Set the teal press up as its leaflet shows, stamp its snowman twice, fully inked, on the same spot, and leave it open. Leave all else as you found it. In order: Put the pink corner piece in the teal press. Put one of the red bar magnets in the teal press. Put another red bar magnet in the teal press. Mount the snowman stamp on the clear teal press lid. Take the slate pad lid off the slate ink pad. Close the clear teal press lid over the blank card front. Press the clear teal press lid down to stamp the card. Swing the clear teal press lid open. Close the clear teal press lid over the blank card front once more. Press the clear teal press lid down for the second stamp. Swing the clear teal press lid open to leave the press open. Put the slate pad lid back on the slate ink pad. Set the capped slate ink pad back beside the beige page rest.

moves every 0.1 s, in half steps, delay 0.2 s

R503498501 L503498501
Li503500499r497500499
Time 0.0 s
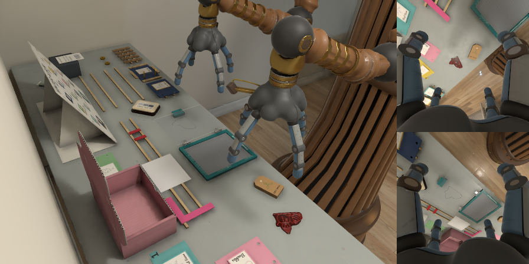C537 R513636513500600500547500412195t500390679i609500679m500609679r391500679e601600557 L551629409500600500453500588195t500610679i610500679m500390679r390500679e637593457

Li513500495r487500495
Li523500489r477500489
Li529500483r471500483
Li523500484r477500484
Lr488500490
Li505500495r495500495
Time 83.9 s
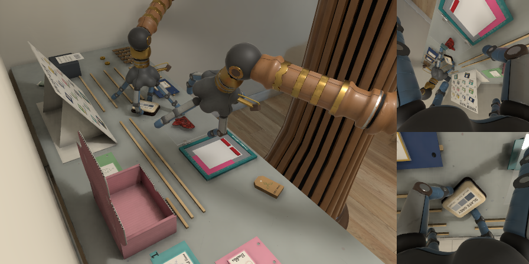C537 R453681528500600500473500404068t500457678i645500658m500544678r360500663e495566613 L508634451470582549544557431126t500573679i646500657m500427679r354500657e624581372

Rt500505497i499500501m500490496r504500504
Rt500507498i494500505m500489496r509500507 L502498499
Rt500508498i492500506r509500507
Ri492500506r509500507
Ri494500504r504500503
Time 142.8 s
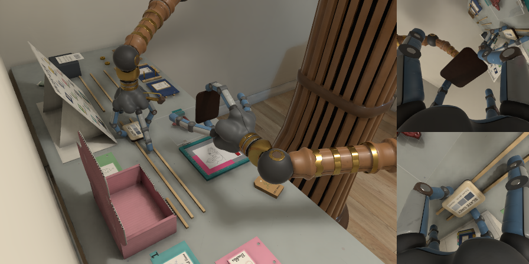C537 R449680487500600500416500446065t500457678i625500673m500542678r370500670e489577577 L514627446449500586500600500099t500560679i616500677m500440678r384500677e652606397

R523438493482500489500i498500501r503500502
R539432485469500481500i495500502r501500500e515506554
R552432484460500473500e528518562
R559434479452500469500r501500500e545534561
R564438478450502468500i496500502r504500502e557548553
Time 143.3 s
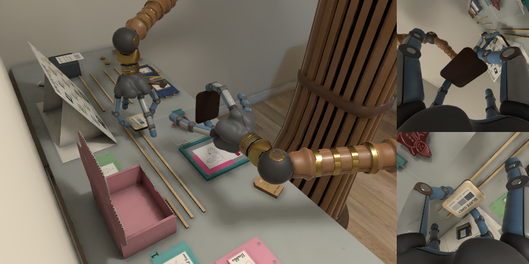C537 R455666484509598484416499446065t500457678i621500675m500542678r374500673e491576587 L514627446449500586500600500099t500560679i616500677m500440678r384500677e652606397

R569442474450502468500r506500503e563556541 Lm501530492
R571446471450500468500
R573450471450500468500r505500502
R575452470448500468500
R576452470448500468500r504500502
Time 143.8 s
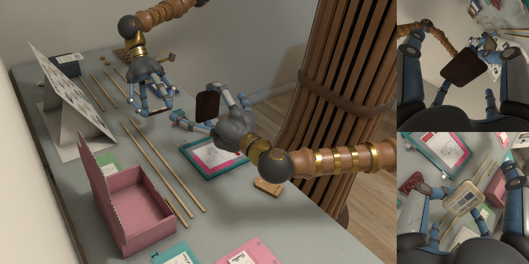C537 R474649476535575443415499447065t500457678i616500677m500542678r379500675e507589601 L514627447449500586500600500100t500559679i616500677m501440678r384500677e652606397

R576452468450502468500e586568481
R576454468450502468500e585564471
R576456468450500468500
R572458469453500471500
R557466476463500476500
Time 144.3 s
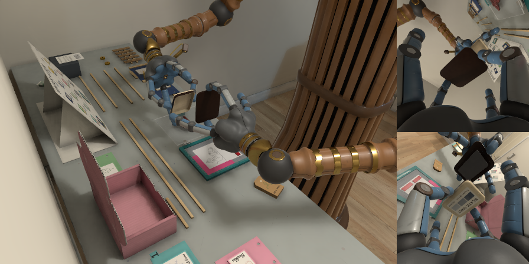C537 R494634467549529418414499449065t500457678i616500677m500542678r384500677e531608600 L514627447449500586500600499100t500559679i616500677m501440678r384500677e652606397

R541476483474498483500
R522488491487498492500 Lm499530492
R508496498
hold
hold
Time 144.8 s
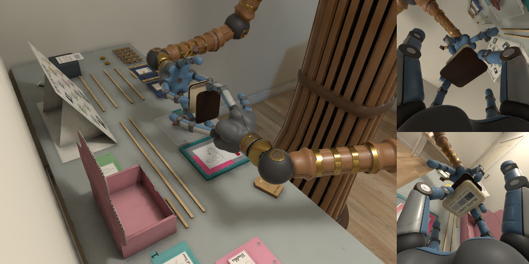C537 R505627461551501414414500449065t500457678i616500677m500542678r384500677e548618590 L514627446449500586500600500100t500559679i616500677m501440678r384500677e652606397

hold
R503498501498500501500
hold
hold
hold
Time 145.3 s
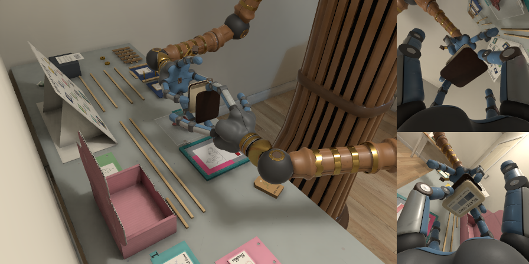C537 R505627461551500414414500449065t500457678i616500677m500542678r384500677e548618590 L514627446449500586500600500100t500559679i616500677m500440678r384500677e652606397

hold
hold
R505500503
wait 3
R512500484
R521500466500498500500e491500484
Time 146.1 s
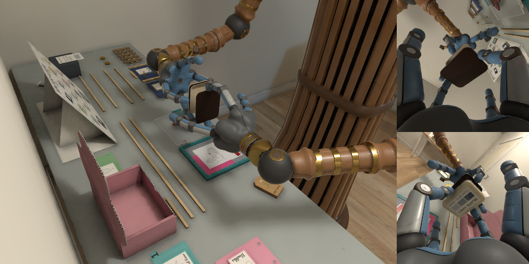C537 R505627462551500414414500449065t500457678i616500677m500542678r384500677e548618590 L514627446449500586500600500100t500559679i616500677m500440678r384500677e652606397

R522500464e491500484
R517500474e496502487
R513500481e498504488
R512498484e499502490
R510498486e498500492
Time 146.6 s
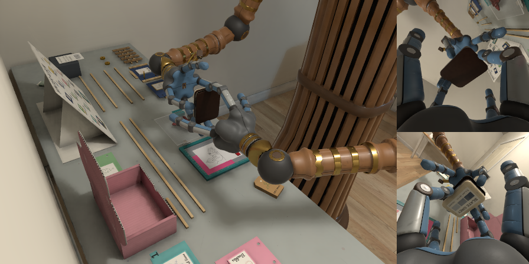C537 R509627454552500415415500448065t500457678i616500677m500542678r384500677e548619587 L514627446449500586500600500100t500559679i616500677m500440678r384500677e652606397

R509498489
R509500489
R511500488
R512498490
hold
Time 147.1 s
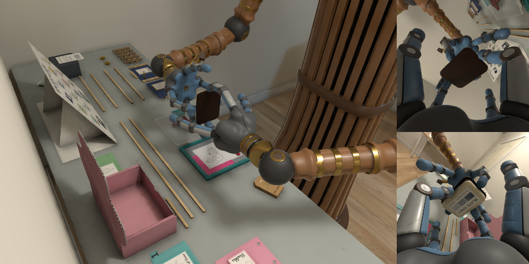C537 R511627450552500414414500448065t500457678i616500677m500542678r384500677e548619585 L514627446449500586500600499099t500559678i616500677m500440678r384500677e652606397

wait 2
Lt500476493m500535490
Rm499491498 Lt500475492m500536489
Lt500475493
L498498513
L497498516
hold
L497498516
hold
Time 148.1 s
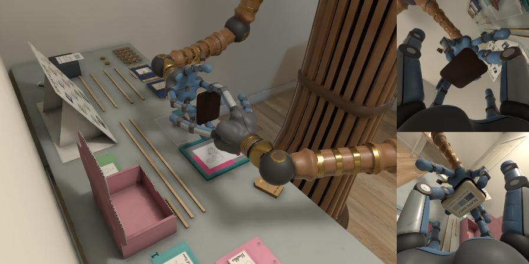C537 R511627450552500414414500448065t500457678i616500677m500542678r384500677e548619585 L514627445449500586500600499099t500559678i616500677m500440678r384500677e652606397

L498498513
L499498509
L500496508
hold
L499498511
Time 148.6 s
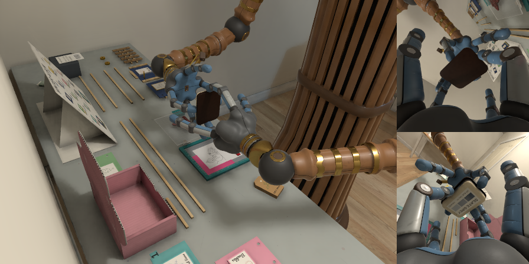C537 R511627450552500414414500448065t500457678i616500677m500542678r384500677e548619585 L514627446449500586500600499099t500559678i616500677m500440678r384500677e652606397

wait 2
R506500498 L499498509
L500498506
R504500501 L501498504
R503500501t500505498m500493498 L503498503
Rt500502499m500497499
R503498501t500499500m500500499 L501498504
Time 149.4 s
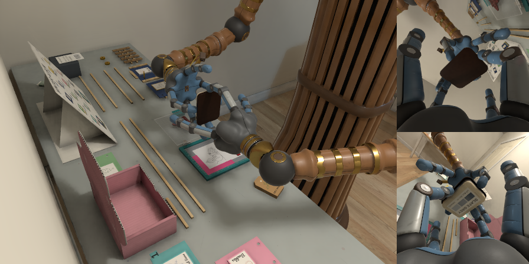C537 R511627450552500414414500448065t500457678i616500677m500542678r384500677e548619584 L515627445449500586500600499099t500559678i616500677m500440678r384500677e652606397

Rt500499500m500501500
Rt500498500m500502500
Rt500498500m500502500
Rt500497500m500503500
Rt500498500m500502500
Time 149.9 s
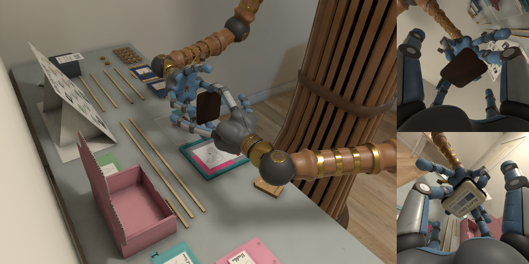C537 R511627450552500415415500448070t500455678i616500677m500545678r384500677e548619584 L515627445449500586500600500099t500559678i616500677m500440678r384500677e652606397

Ri507500496m500502500r493500496
Ri517500491m500502500r483500491
Rt500499501i520500488r477500486
Ri516500489
Ri514500489m500501501r489500491
Ri510500492r492500493
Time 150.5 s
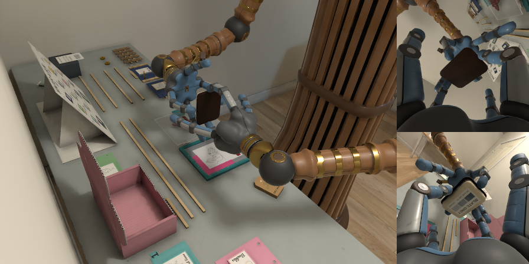C537 R511627450552500415415500448076t500452679i633500668m500548678r365500667e548619584 L515627445449500586500600500099t500559678i616500677m500440678r384500677e652606397

hold
Ri504500497r496500497
R499496504
R497496505500498500500
R497496505
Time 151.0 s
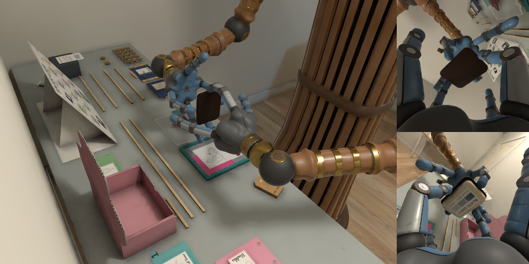C537 R511627450552500415415500448077t500452679i646500658m500549679r354500658e548619584 L515627445449500586500600500099t500559678i616500677m500440678r384500677e652606397

hold
hold
Rt500503500m500497500
Rt500505500m500494500
Rt500505500
Rt500505500m500494500
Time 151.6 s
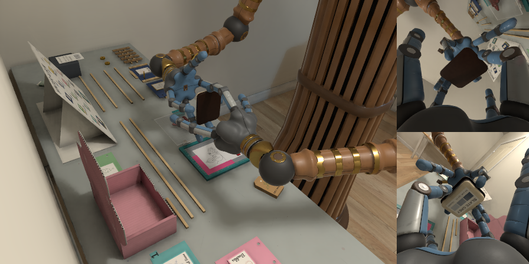C537 R510627451553500415415500447076t500452679i646500657m500548679r354500658e547619585 L515627445449500586500600500099t500559678i616500677m500440678r384500677e652606397

Rt500502499i499500501m500497499
Rt500505498i496500503m500493497r502500502
Rt500508496i493500506m500489495r506500505
Rt500509497i492500506m500488496r510500508
R503498501t500509497i492500506
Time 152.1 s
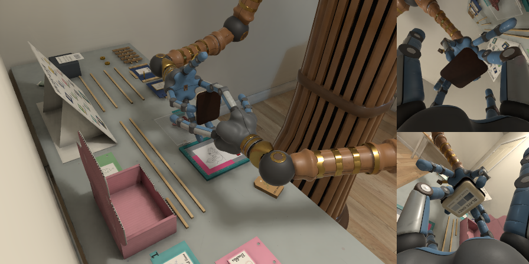C537 R510627450553500415415500447066t500457679i643500660m500542678r355500659e547619585 L515627445449500586500600500099t500559678i616500677m500440678r384500677e652606397

R505500496i492500506r508500506
R510500493i492500505r508500506
R512498490i492500505r508500505
R511498488i492500505r508500505 L501498504
R510498491i492500505
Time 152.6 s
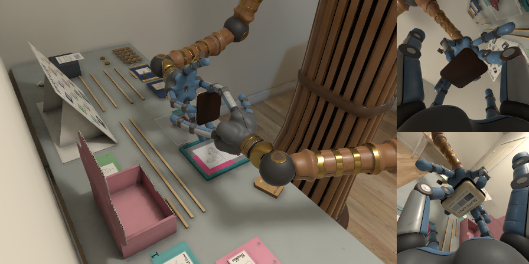C537 R511627450553500415415500447065t500458678i631500669m501542678r368500669e547619584 L515627445449500586500600499099t500559678i616500677m500440678r384500677e653606397

Ri491500505r506500503
R509498495i492500504
Ri494500503r505500502
Ri496500502r505500502
hold
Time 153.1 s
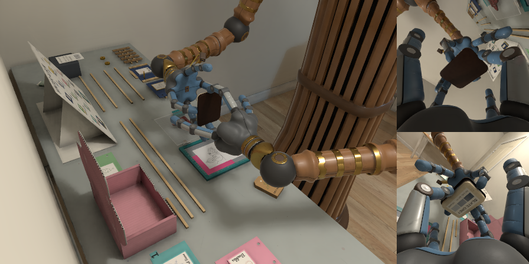C537 R512627449552500415415500448065t500458678i619500676m500542678r378500674e547619584 L515627444449500586500600499099t500559678i616500677m500440678r384500677e653606397

R507498496m499488496r504500502
R506500498 L500498506
R503500503 L503500501
hold
hold
hold
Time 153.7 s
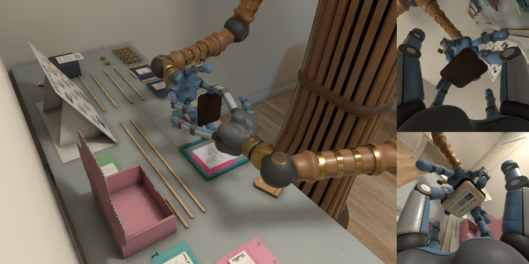C537 R512627449553500415415500447065t500457678i616500677m500542678r384500677e547619584 L515627444449500586500600500099t500559678i616500677m500440678r384500677e653606397

Lt500487497m500519496
Lt500499500m500501500
Lt500501500m500499500
Lt500501500m500499500
Lt500501500m500499500
Lt500502500m500498500
Lt500509500i513500493m500491500r487500493
Lt500513500i517500491m500488500r483500491
Lt500509500i521500487m500491500r483500490
Li516500489r484500489
Ri499500500m501488496 Li513500490r486500490
